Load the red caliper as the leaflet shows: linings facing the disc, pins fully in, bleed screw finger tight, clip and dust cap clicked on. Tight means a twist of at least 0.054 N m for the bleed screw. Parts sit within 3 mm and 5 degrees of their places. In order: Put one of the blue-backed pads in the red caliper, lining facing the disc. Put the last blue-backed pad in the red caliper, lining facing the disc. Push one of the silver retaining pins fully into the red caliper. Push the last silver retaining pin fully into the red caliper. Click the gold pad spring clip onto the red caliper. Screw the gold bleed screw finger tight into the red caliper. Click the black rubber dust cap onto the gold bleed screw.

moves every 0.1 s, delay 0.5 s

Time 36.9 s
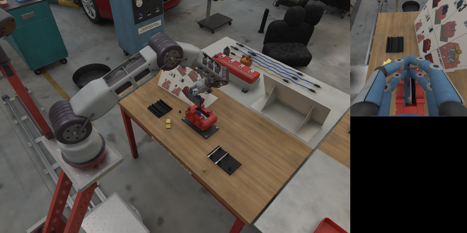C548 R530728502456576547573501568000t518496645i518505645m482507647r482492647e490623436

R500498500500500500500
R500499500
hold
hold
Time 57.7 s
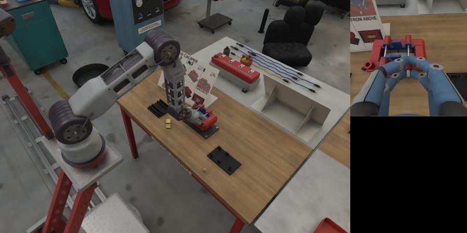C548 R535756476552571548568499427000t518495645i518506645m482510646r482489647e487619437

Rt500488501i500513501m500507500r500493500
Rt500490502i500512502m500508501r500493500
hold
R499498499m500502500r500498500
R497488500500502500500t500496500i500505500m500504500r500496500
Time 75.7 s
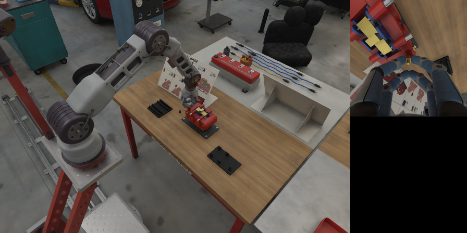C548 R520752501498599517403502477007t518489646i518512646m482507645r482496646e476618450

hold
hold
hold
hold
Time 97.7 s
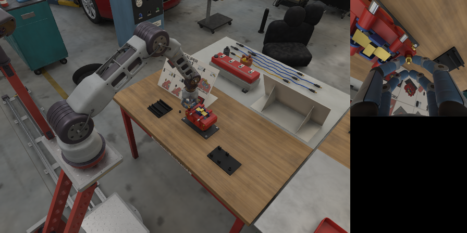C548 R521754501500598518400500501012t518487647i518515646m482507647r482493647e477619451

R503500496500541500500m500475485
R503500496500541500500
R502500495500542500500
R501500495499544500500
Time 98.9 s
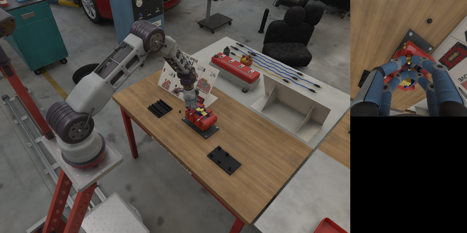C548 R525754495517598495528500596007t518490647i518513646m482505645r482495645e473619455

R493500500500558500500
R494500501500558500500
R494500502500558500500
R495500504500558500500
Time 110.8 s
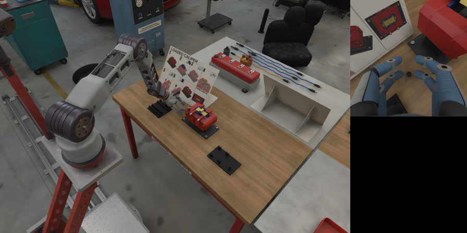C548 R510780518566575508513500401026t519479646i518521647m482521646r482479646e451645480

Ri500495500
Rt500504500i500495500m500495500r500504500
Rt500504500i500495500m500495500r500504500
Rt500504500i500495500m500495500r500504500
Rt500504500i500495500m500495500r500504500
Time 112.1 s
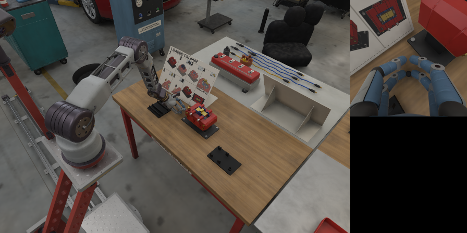C548 R510782518566575508513500401003t519490646i518509647m482513647r482486647e452648480

hold
hold
hold
R500486500
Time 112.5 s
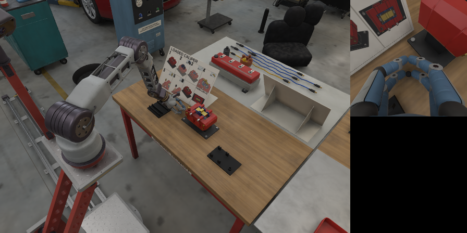C548 R510782518566575508513500401000t519492646i518506646m482513646r482486647e452648480

R501470499500498500500
R503455495500495500500
R506446490499493500500
R511442483499490500500
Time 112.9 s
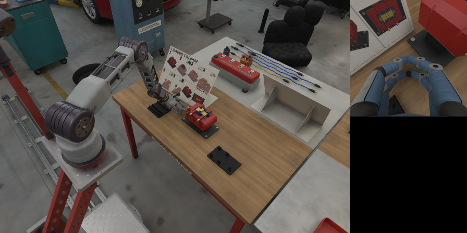C548 R510782518566575508513500401000t519493646i518506646m482512647r482487646e452648480

R515445477500487501500
R519451470500487501500
R521459466500489500500
R520480468500493500500
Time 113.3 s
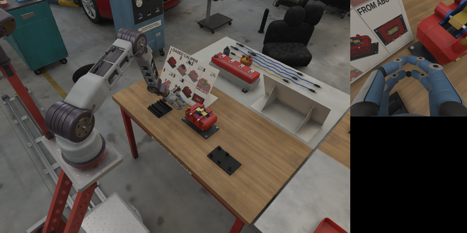C548 R510768517565575512518500402000t519493646i518506646m482512647r482487646e452637478

R516500475500496500500
R509507487500498500500
R502503495
hold
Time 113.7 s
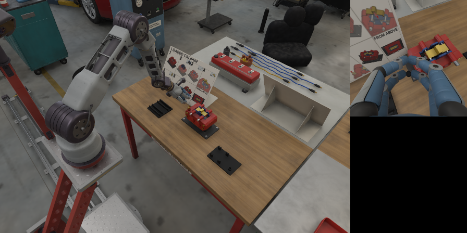C548 R517745506562575523535500406000t519493646i518506646m482512647r482487646e457613464

hold
R501502501501500498500
R501503501501500497500
R500505501
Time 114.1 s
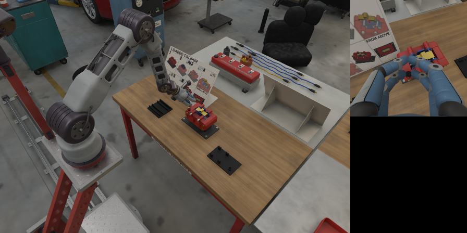C548 R523743498560575526540500409000t519493646i518506646m482512647r482487646e463608456

R500505501500500499500
R500506500
R500507500
R500507500
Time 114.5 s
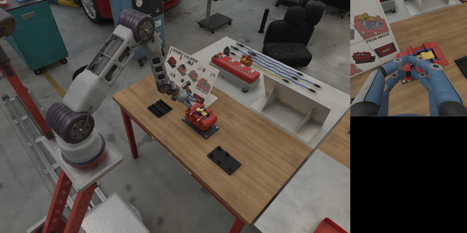C548 R523744498562574527540500408000t519493646i518506646m482512647r482487646e463609456

R500506500
hold
R500502500
hold
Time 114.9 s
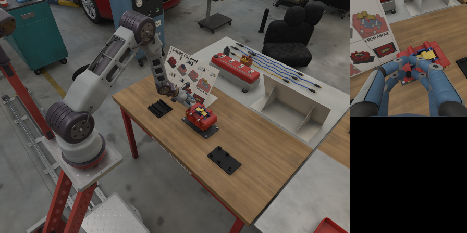C548 R523746498563573527540499408000t519493646i518506646m482512647r482487646e464611458

hold
hold
hold
hold
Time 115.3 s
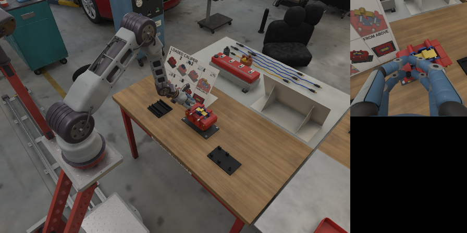C548 R523748498563573527540499408000t519493646i518506646m482512647r482487646e465613458

R500499500501500499500t500500499i500499499m500496498r500504498
R500496500t500494500i500507500m500502499r500499499
R499493500500500500500t500490501i500512501m500505500r500496500
R499492500t500491501m500506500r500496500
R500493500r500496501
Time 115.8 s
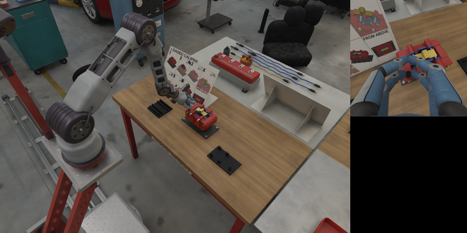C548 R523748498563573527540499408000t519493646i518506646m482512647r482487646e465613459

R501495500i500503500m500502500r500498500
hold
hold
Rt500502500i500498500m500499500r500501500
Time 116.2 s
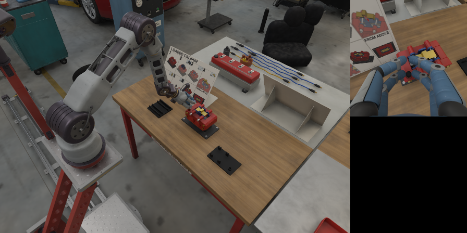C548 R523747498563572528540500408007t519487646i518511646m482514646r482485646e464612458

Rt500505500i500495500m500495500r500504500
Rt500505500i500495500
Rt500505500i500495500m500495500r500504500
Rt500505500i500495500m500495500r500504500
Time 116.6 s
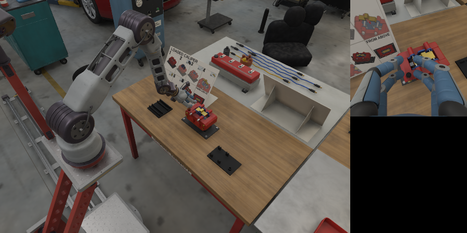C548 R523745498563573527540500408019t519482647i518518647m482518646r482482646e464610457

Rt500505500i500495500m500495500r500504500
Rt500505500i500495500m500495500r500504500
Rt500505500i500494500m500495500r500504500
R500501500m500495500r500504500
R500502500m500496500r500504500
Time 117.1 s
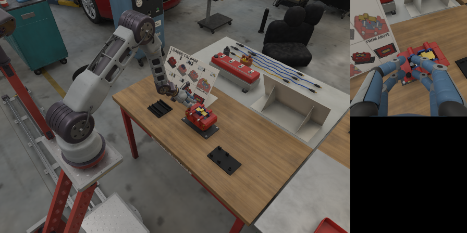C548 R523745498563573527540500408009t519488647i518513647m482514646r482486646e464610457

R500503500r500505500
R499504500t500506498i500492497m500494498r500505498
R499504500t500513493i500481490m500483491r500516492
R499504500t500524485i500465477m500468478r500531479
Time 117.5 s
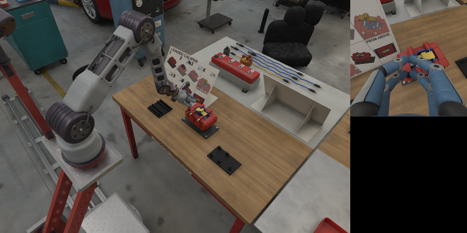C548 R523745498563573527540500408000t519493647i518508647m482508647r482490646e464610457

R499505499t500530480i500458468m500460469r500539471
hold
hold
Rr500537472
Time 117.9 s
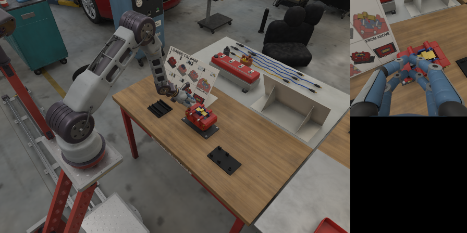C548 R523746498563573527540500408000t519494647i518507648m482506647r482493647e464611458

Rt500528481m500462471
hold
R497504499
R496506499
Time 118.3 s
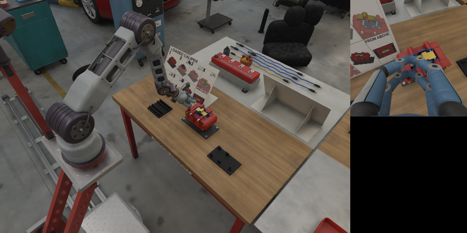C548 R523746498564572528540500408000t519497646i518506647m482504646r482494646e464612458

R496507498
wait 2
R496503498
R496497498t500527482i500460470m500463472r500536474
R493484497t500512491i500475483m500478485r500521486
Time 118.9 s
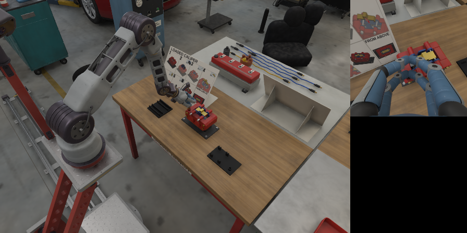C548 R523746498564572528540500408000t519497646i518506647m482504646r482495646e464612458

R487469494t500481501i500512499m500514500r500486500
R478458491t500462501i500536500m500541501r500462501
R468454487t500465502i500539502m500543502r500459502
R466457486t500473500i500533501
R473467488t500488499
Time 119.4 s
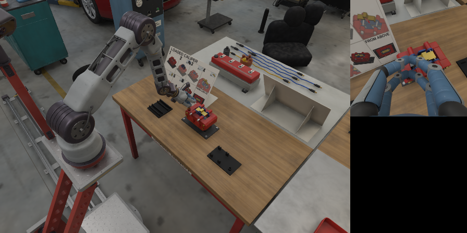C548 R523745498563572527540500408000t519497646i518506647m482504646r482495645e464611458

R485482494
Ri500503499
R500500500
hold
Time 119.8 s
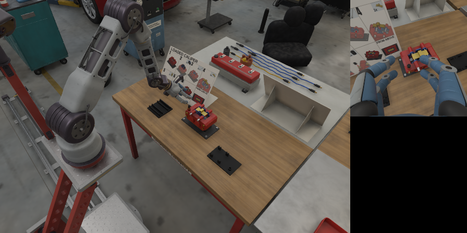C548 R512727493563572528540500409060t519461647i518537648m482540648r482460647e455596452

hold
hold
hold
hold
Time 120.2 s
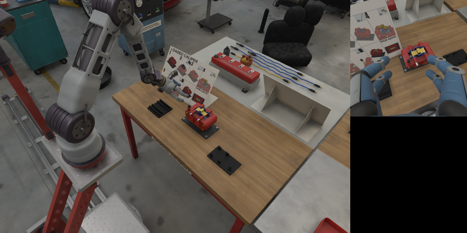C548 R506721491563573528540500408079t519452647i518548647m482548647r482453647e448587447

hold
hold
hold
hold
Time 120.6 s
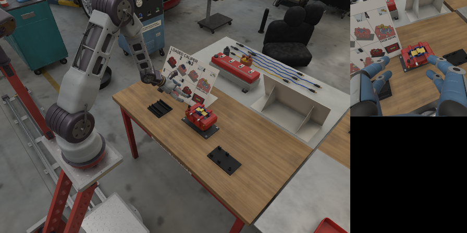C548 R506721491563573527540500408080t519452647i518548646m482548647r482453647e448587447

hold
hold
hold
hold
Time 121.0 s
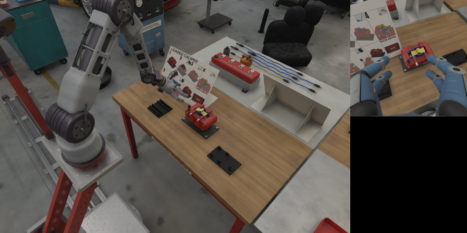C548 R506721491563573527540500408080t519452647i518548646m482548647r482453647e448587447

done
